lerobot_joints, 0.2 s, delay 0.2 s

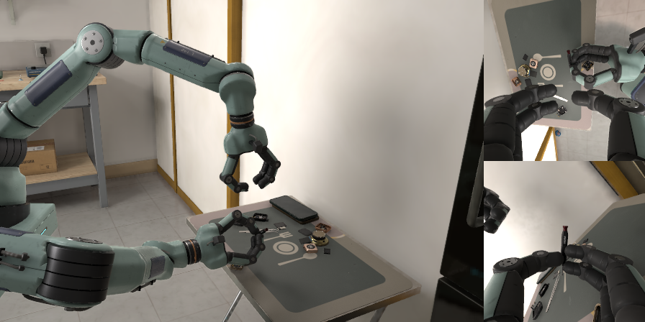R joints 14 87 41 98 -3 -74 105, 764 139 91, 89 47 0, 29 -55 -78, 0, tips 0 -13 159, 15 10 161, -15 9 160. L joints -15 46 -5 67 -46 76 25, 746 173 212, 16 8 -98, -88 -45 -18, 22, tips 0 23 159, 15 -21 161, -15 -22 160. Torso joints 247. Camera 708 -881 668, 1 94 -34, 100 0 2
{"right_j1.pos": 14.4, "right_j2.pos": 86.6, "right_j3.pos": 41.0, "right_j4.pos": 98.3, "right_j5.pos": -3.0, "right_j6.pos": -73.7, "right_j7.pos": 105.4, "right_grip.pos": 0, "right_thumb_x.pos": 0.0, "right_thumb_y.pos": -12.9, "right_thumb_z.pos": 159.2, "right_index_x.pos": 15.2, "right_index_y.pos": 9.9, "right_index_z.pos": 160.6, "right_middle_x.pos": -15.2, "right_middle_y.pos": 9.1, "right_middle_z.pos": 160.3, "left_j1.pos": -14.6, "left_j2.pos": 45.6, "left_j3.pos": -5.3, "left_j4.pos": 67.2, "left_j5.pos": -45.7, "left_j6.pos": 76.1, "left_j7.pos": 25.1, "left_grip.pos": 15, "left_thumb_x.pos": 0.0, "left_thumb_y.pos": 23.2, "left_thumb_z.pos": 158.7, "left_index_x.pos": 15.2, "left_index_y.pos": -21.2, "left_index_z.pos": 160.6, "left_middle_x.pos": -15.2, "left_middle_y.pos": -21.9, "left_middle_z.pos": 160.4, "t1.pos": 247.3}

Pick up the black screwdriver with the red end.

{"right_j1.pos": 9.7, "right_j2.pos": 83.3, "right_j3.pos": 34.6, "right_j4.pos": 98.1, "right_j5.pos": 0.1, "right_j6.pos": -76.7, "right_j7.pos": 95.4, "right_grip.pos": 0, "right_thumb_x.pos": 0.0, "right_thumb_y.pos": -3.1, "right_thumb_z.pos": 153.7, "right_index_x.pos": 15.2, "right_index_y.pos": 1.1, "right_index_z.pos": 156.1, "right_middle_x.pos": -15.2, "right_middle_y.pos": -0.9, "right_middle_z.pos": 154.3, "left_j1.pos": -14.0, "left_j2.pos": 45.7, "left_j3.pos": -4.1, "left_j4.pos": 66.9, "left_j5.pos": -46.9, "left_j6.pos": 76.6, "left_j7.pos": 25.4, "left_grip.pos": 15, "left_thumb_x.pos": 0.0, "left_thumb_y.pos": 23.7, "left_thumb_z.pos": 158.7, "left_index_x.pos": 15.2, "left_index_y.pos": -21.3, "left_index_z.pos": 160.6, "left_middle_x.pos": -15.2, "left_middle_y.pos": -22.5, "left_middle_z.pos": 160.3, "t1.pos": 246.3}
